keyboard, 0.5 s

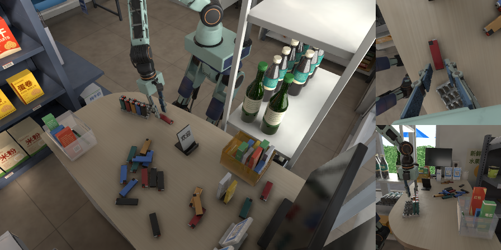R -122 827 758, 18 98 -13, -63 1 -78, 34. Base. Camera 866, 0 77 63, 100 0 0

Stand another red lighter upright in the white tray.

> d41 r8 s33 i20 j25
